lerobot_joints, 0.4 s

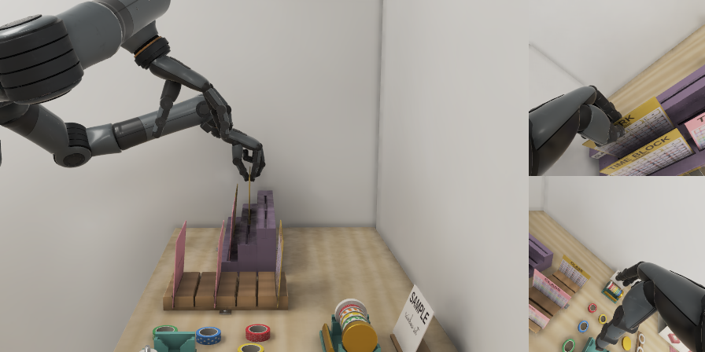R joints 84 55 -53 110 -113 94 -112, 504 -24 375, 0 0 -100, 100 0 0, 96, tips 17 -13 122, 29 106 123, 6 107 125, -18 107 121. L joints 22 51 3 81 50 -65 -5, 643 525 190, 10 2 -100, -100 2 -9, 0, tips 17 -39 123, 24 -51 125, 6 -53 124, -14 -43 57. Torso joints 701. Camera 541 -1160 502, 8 98 -18, 100 -8 0
{"right_j1.pos": 84.0, "right_j2.pos": 54.8, "right_j3.pos": -53.0, "right_j4.pos": 110.0, "right_j5.pos": -113.0, "right_j6.pos": 94.4, "right_j7.pos": -111.5, "right_grip.pos": 100, "right_thumb_x.pos": 16.8, "right_thumb_y.pos": -12.7, "right_thumb_z.pos": 121.9, "right_index_x.pos": 29.1, "right_index_y.pos": 105.9, "right_index_z.pos": 123.5, "right_middle_x.pos": 5.6, "right_middle_y.pos": 107.0, "right_middle_z.pos": 124.6, "right_ring_x.pos": -18.0, "right_ring_y.pos": 106.8, "right_ring_z.pos": 121.1, "left_j1.pos": 21.8, "left_j2.pos": 50.7, "left_j3.pos": 3.5, "left_j4.pos": 81.0, "left_j5.pos": 50.3, "left_j6.pos": -65.2, "left_j7.pos": -4.7, "left_grip.pos": 0, "left_thumb_x.pos": 16.8, "left_thumb_y.pos": -38.5, "left_thumb_z.pos": 122.8, "left_index_x.pos": 23.8, "left_index_y.pos": -51.4, "left_index_z.pos": 125.0, "left_middle_x.pos": 5.6, "left_middle_y.pos": -53.1, "left_middle_z.pos": 124.2, "left_ring_x.pos": -13.6, "left_ring_y.pos": -43.0, "left_ring_z.pos": 56.6, "t1.pos": 701.5}

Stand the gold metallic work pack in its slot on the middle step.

{"right_j1.pos": 84.0, "right_j2.pos": 54.8, "right_j3.pos": -53.0, "right_j4.pos": 110.0, "right_j5.pos": -113.0, "right_j6.pos": 94.4, "right_j7.pos": -111.5, "right_grip.pos": 100, "right_thumb_x.pos": 16.8, "right_thumb_y.pos": -12.7, "right_thumb_z.pos": 121.9, "right_index_x.pos": 29.1, "right_index_y.pos": 105.9, "right_index_z.pos": 123.5, "right_middle_x.pos": 5.6, "right_middle_y.pos": 107.0, "right_middle_z.pos": 124.6, "right_ring_x.pos": -18.0, "right_ring_y.pos": 106.8, "right_ring_z.pos": 121.1, "left_j1.pos": 21.8, "left_j2.pos": 50.4, "left_j3.pos": 3.8, "left_j4.pos": 79.6, "left_j5.pos": 51.5, "left_j6.pos": -64.5, "left_j7.pos": -6.0, "left_grip.pos": 0, "left_thumb_x.pos": 19.8, "left_thumb_y.pos": -52.5, "left_thumb_z.pos": 117.8, "left_index_x.pos": 22.9, "left_index_y.pos": -42.2, "left_index_z.pos": 121.4, "left_middle_x.pos": 5.6, "left_middle_y.pos": -48.8, "left_middle_z.pos": 122.4, "left_ring_x.pos": -13.5, "left_ring_y.pos": -43.1, "left_ring_z.pos": 56.6, "t1.pos": 701.5}
